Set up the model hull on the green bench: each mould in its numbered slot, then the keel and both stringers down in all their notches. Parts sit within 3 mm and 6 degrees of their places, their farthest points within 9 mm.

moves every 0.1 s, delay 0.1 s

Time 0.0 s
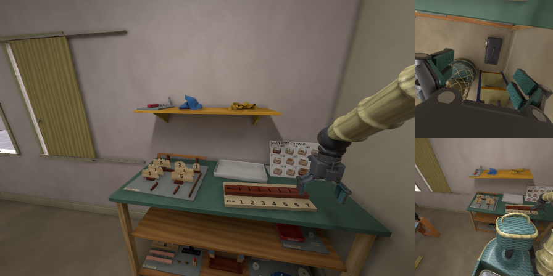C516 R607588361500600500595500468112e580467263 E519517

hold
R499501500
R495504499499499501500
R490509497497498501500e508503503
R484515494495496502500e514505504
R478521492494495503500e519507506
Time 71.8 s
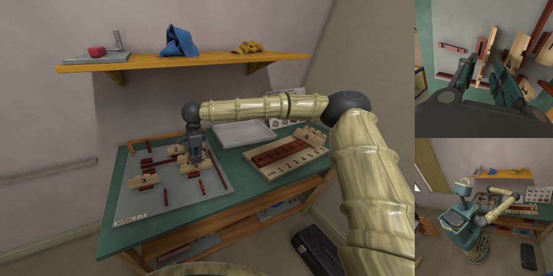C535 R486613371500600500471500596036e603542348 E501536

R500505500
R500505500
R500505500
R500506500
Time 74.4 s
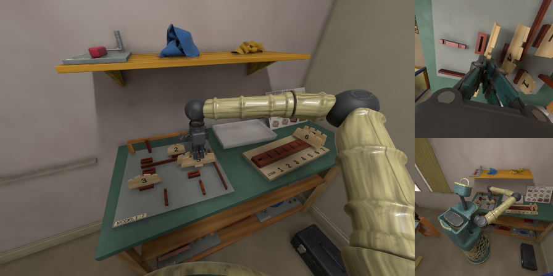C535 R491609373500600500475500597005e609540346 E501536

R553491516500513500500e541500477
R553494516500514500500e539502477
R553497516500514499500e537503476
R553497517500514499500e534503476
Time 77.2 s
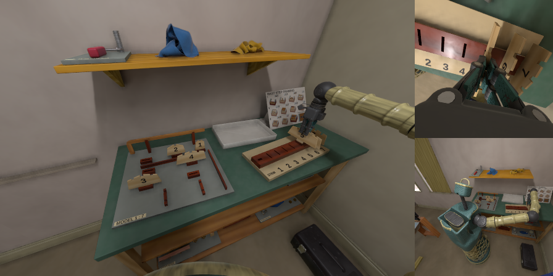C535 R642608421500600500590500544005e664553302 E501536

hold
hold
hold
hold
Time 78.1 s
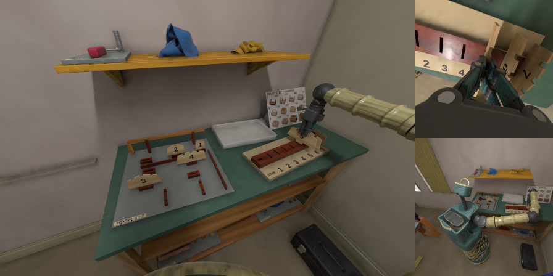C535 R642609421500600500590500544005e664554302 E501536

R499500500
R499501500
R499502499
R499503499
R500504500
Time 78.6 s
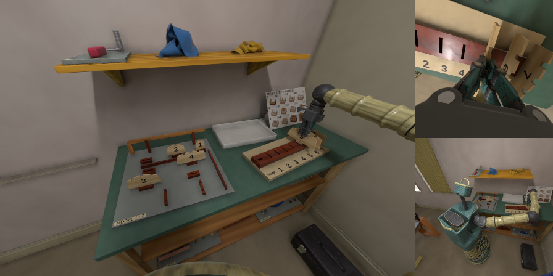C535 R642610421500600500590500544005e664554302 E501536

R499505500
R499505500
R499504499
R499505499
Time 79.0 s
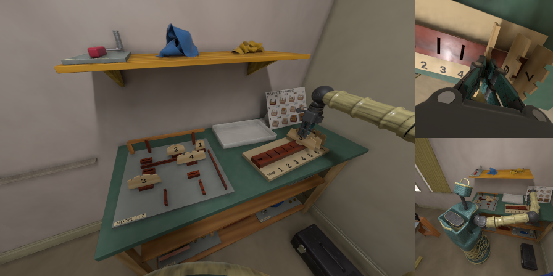C535 R642612421500600500590500544005e664555302 E501536

R499506500
R499506500
R499506500
R499506500
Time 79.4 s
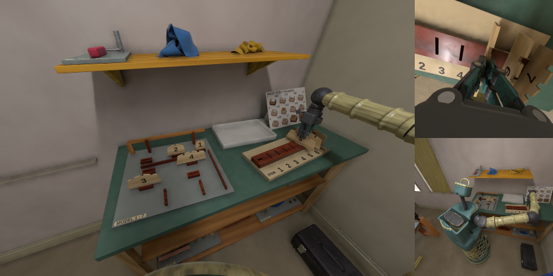C535 R642614421500600500590500544005e664555302 E501536

R499506500
R499507500
R500509500
R500511500
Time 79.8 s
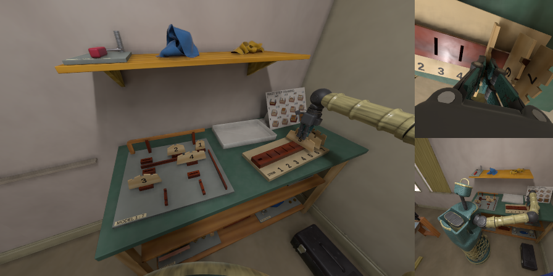C535 R642615421501600501590499544005e665555303 E501536

R500513500
R500501501
hold
hold
hold
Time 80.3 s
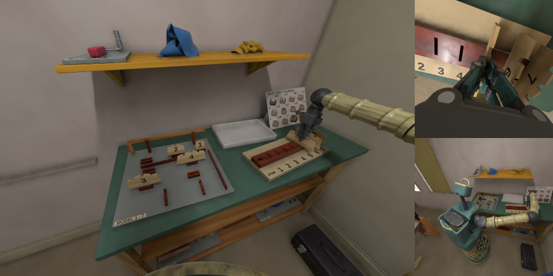C535 R642614421500600500590500544005e664555302 E501536

R499501500
hold
R500500500
hold
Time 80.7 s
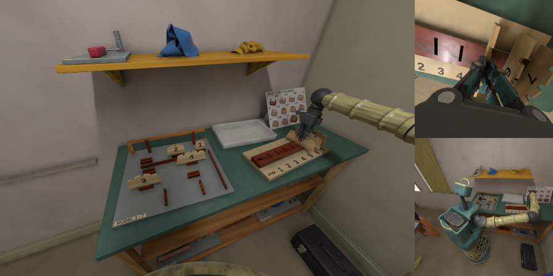C535 R642614421500600500590500544005e664555302 E501536

hold
R499500500
R499499500
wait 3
R499499500500500500510
hold
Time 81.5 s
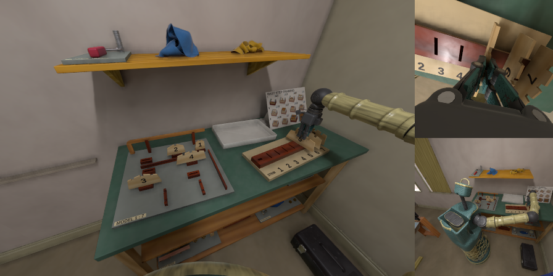C535 R642614421500600500590500544005e664555302 E501536

hold
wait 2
R500500499500500500492
hold
hold
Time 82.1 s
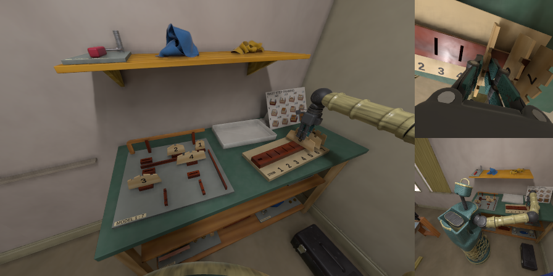C535 R642614421500600500590500544016e664555302 E501536

R499499500
hold
hold
hold
R499499500500500500524
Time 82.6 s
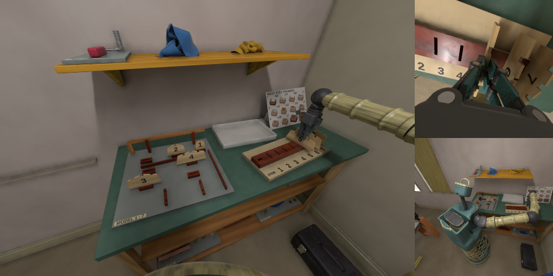C535 R642614421500600500590500544006e664555302 E501536

hold
hold
hold
hold
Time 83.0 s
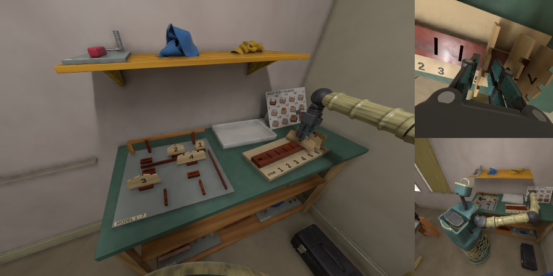C535 R642614421500600500590500544030e664555302 E501536

R499493499
R498482499
R493473498500498500500
R485470497500496500500
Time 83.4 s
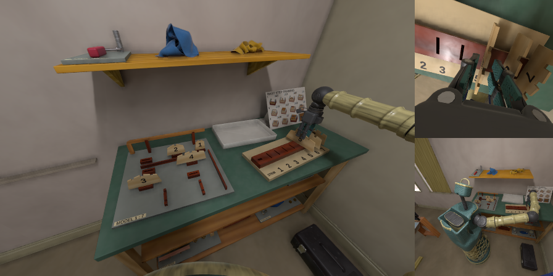C535 R642611421500600500590500544030e664553302 E501536

R472474495500493500500e497492502
R458481492500490500500e497494502
R449489490500488500500e496494504
R446494489500487500506e495495506
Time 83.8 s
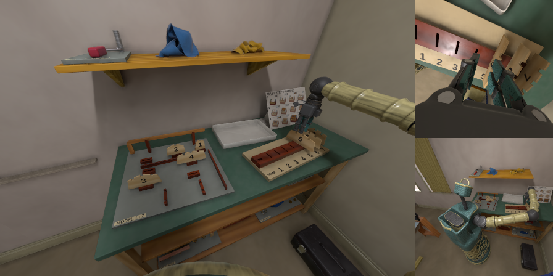C535 R631600418499600500585500553030e663549302 E501536

R444498489499486500500e493496509
R446500490499487500500e492496510
R446501490500487500500e491495511
R446501489500487501500e490495512
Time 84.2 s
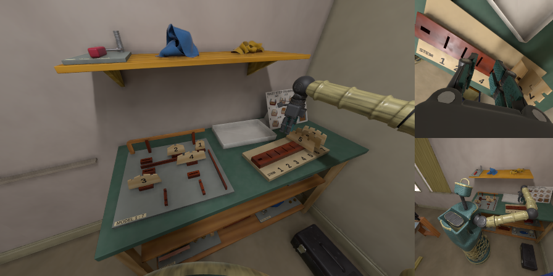C535 R608599414500600500573500569036e660547305 E501536

R446500489500487501500e488496514
R445500489500486500500e486496516
R446501490499486500500e485496517
R446501490499487501500e483494518
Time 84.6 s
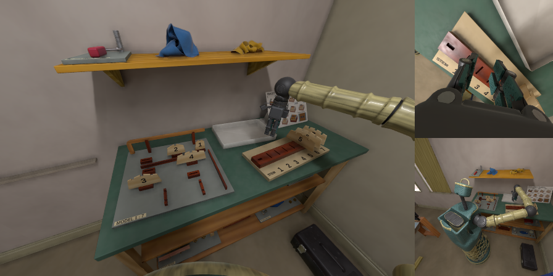C535 R584599409501600500557499582036e655545311 E501536

R446501489500487501500e482494518
R446500489500487500500e480494519
R446500489500487500500e478495521
R446500490500487501500e477495521
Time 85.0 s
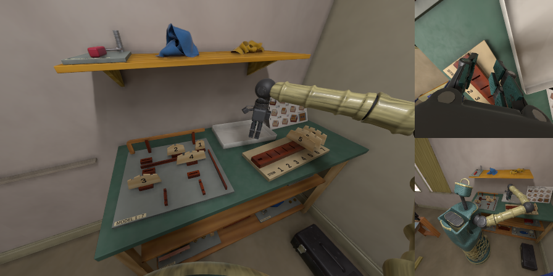C535 R561600404500600500539500592036e646542320 E501536

R446500490500487501500e475495521
R447501489500487500500e472495522
R447501489500487500500e471496522
R446500490500486501500e469496522
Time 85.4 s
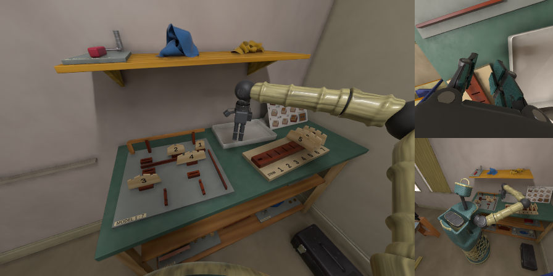C535 R538600399501600500521500598036e635540329 E501536

R446500490500487501500e467497522
R446500489500487500500e466497521
R447501489500487500500e463497521
R446501490500487501500e462498520
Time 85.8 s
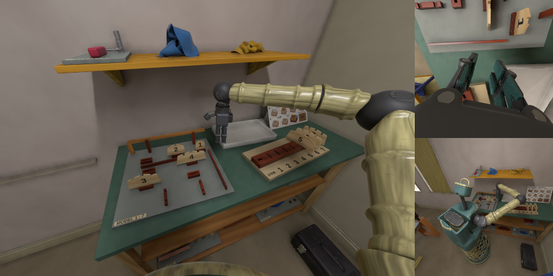C535 R514601395501600500501500600036e621538338 E501536

R446502490500487501500e461499519
R447505489500486500500e461501518
R452511490500488500500e462504517
R459518492500490500500e467508515
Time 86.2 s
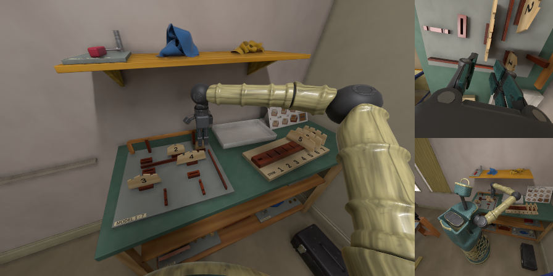C535 R491602390501600500480500598036e603537347 E501536

R472521495500493501500e478511511
R486521497500496501500e489511507
R496514498
R499505499
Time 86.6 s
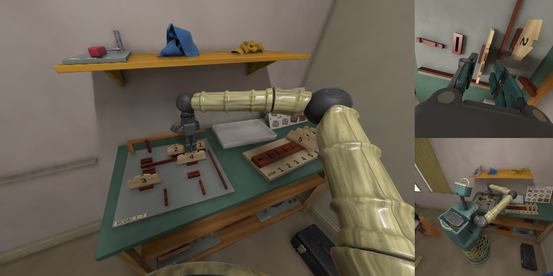C535 R478610387501600500469501595036e593541352 E501536

hold
R500500500
hold
hold
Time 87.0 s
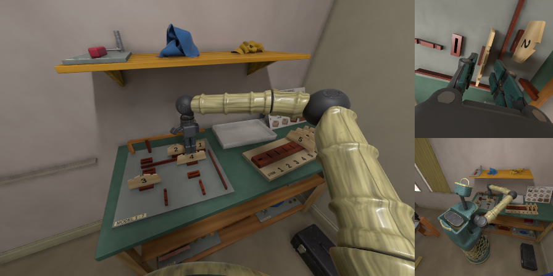C535 R478612387500600500469500595036e593542352 E501536

hold
R501500500
hold
hold
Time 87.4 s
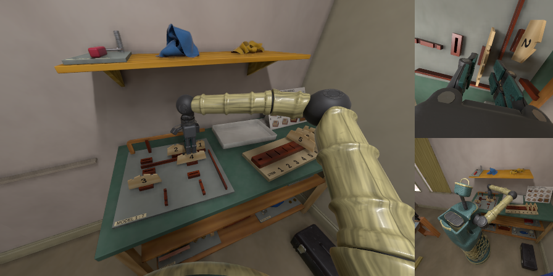C535 R478612387500600500469500595036e593542352 E501536

hold
hold
R500501499
R500503499
R499504500
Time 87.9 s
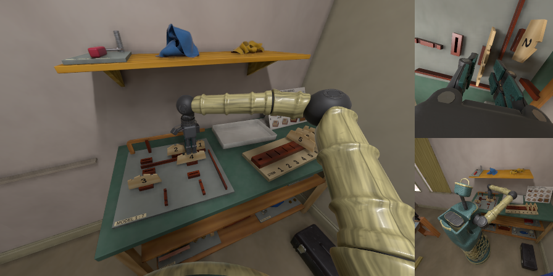C535 R479612387500600500469500595036e593542352 E501536

R499505500
R500506500
R500506500
R500505500
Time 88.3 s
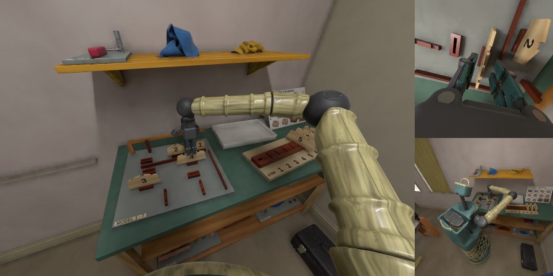C535 R478615387500600500469500595036e593543352 E501536

R500505500
R500506499e501506501
R500506499
R500506500
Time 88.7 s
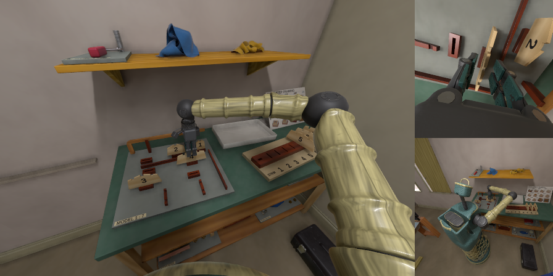C535 R478617387500600500469500595036e593544353 E501536

R500505500
R499505500
R500505500
R500504500
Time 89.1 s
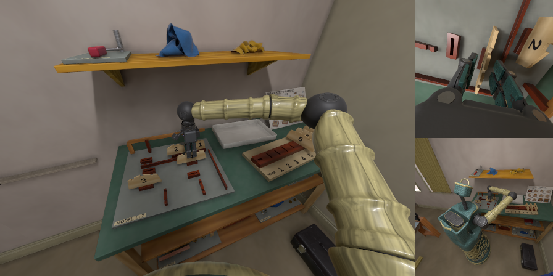C535 R478619387500600500469500595036e593545353 E501536

hold
hold
R499499500500500500464
hold
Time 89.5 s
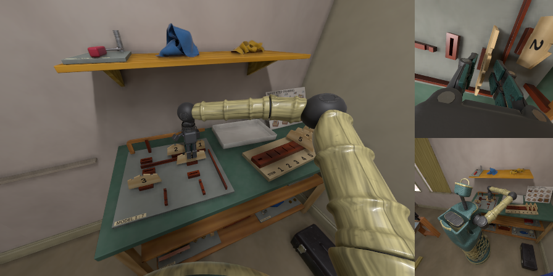C535 R478620387500600500469500595036e593546353 E501536

hold
hold
hold
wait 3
R500488500
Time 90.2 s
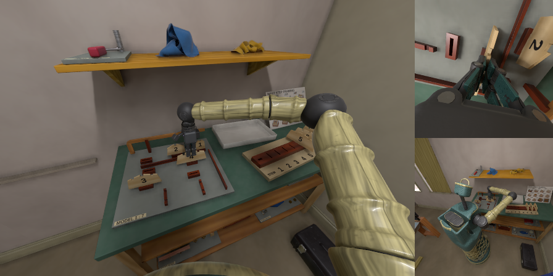C535 R478620387500600500469500595005e593546353 E501536

R502477500e502490497
R510471501501502500500e510489494
R520473503500506500500e517488491
R534477506500509500500e528490487
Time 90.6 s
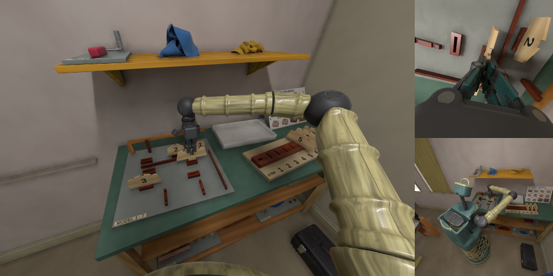C535 R480612388500600501470500596005e595542352 E501536

R545483508500512500500e535493484
R551490508499514500500e540496481
R552494508499514500500e541499480
R552496509500514499500e538500480
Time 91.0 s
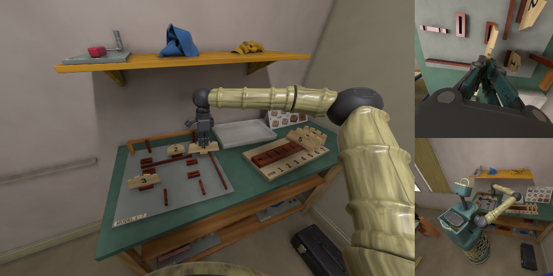C535 R498605391500600500487500599005e609539345 E501536

R552497509500514499500e536501480
R552497508500514499500e535502479
R552497508500515500500e533502478
R552498509500515500500e532502477
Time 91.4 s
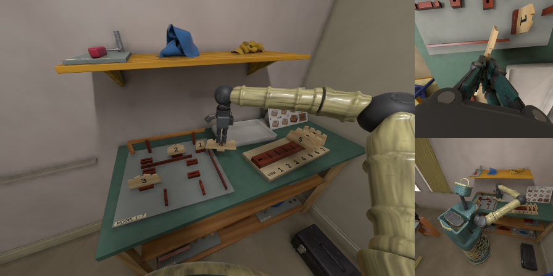C535 R521603395500600500509500600005e626540336 E501536

R552497509500514499500e530502477
R552496509500514499500e528504478
R552497509500514500500e528506477
R552497509500514500500e525504478
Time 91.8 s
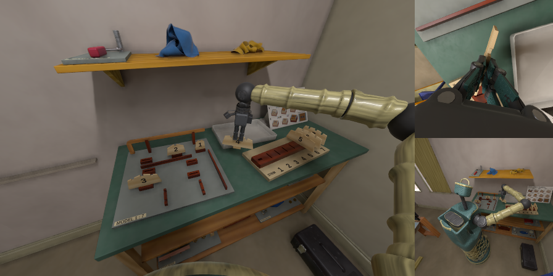C535 R544602399500600500530500595005e640541326 E501536

R552497509500515499500e523503478
R551497509500514499500e521504479
R551497508500514499500e519505480
R551497509500514500500e518504480
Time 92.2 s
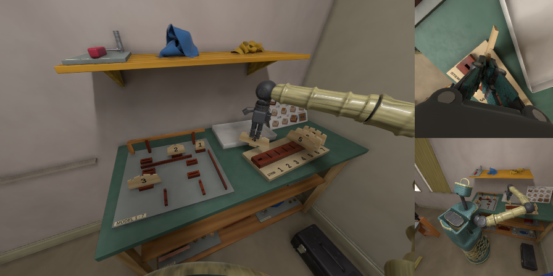C535 R567601403500600500550500587005e650543316 E501536

R551497508500514500500e517505481
R552497509500514499500e515505483
R551497509500514499500e513504484
R551497509500514500500e512504485
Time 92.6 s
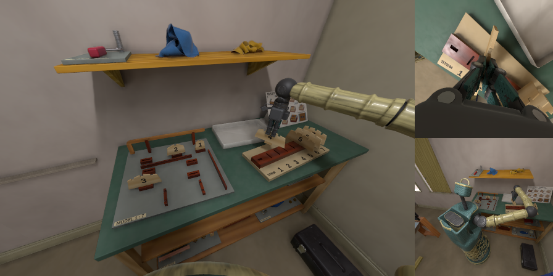C535 R590600407500600500567500574005e658546308 E501536

R551498508500514499500e511505486
R551500508500515499500e509505488
R550504509500514499500e508506490
R543511508501512499500
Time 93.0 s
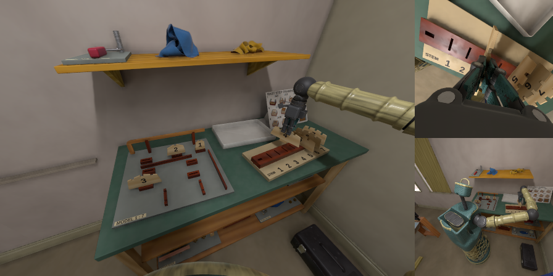C535 R612600411499600500582501557005e663548302 E501536

R534517506501510499500
R521520503500506500500
R508517501500502500500
R501510501
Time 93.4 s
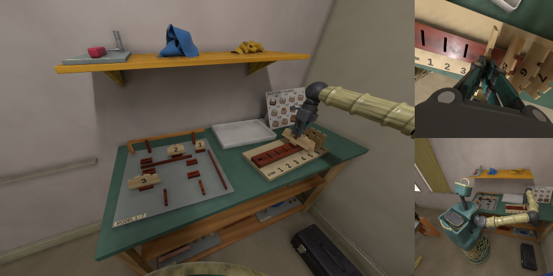C535 R628606414499600500589501545005e665551299 E501536

R499503500
hold
hold
hold
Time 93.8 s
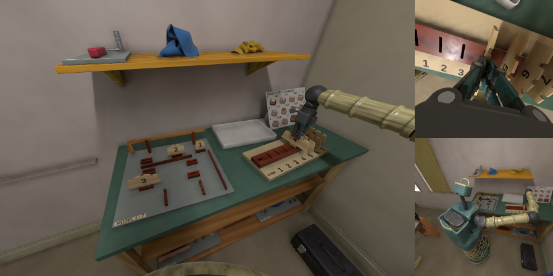C535 R629609414500600500589500545005e665552299 E501536

hold
R498498500
R497498500
hold
hold
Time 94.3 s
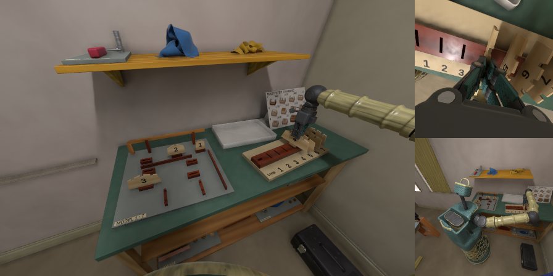C535 R628609414500600500589500545005e665552299 E501536

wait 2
R499501500500501500500
R499503500
R499504500
R500504499
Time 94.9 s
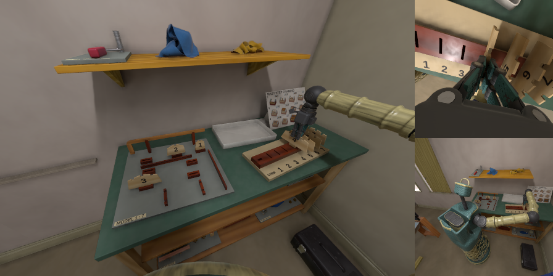C535 R628610414500600500590500544005e665552299 E501536

R500504499
R499504500
R499504500e500505502
R499505500
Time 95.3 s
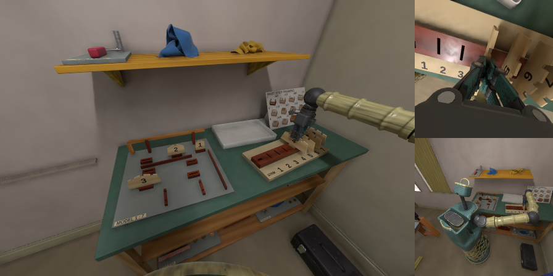C535 R628612414500600500590500544005e665552299 E501536

R499505499
R499505499
R499506500
R499507500
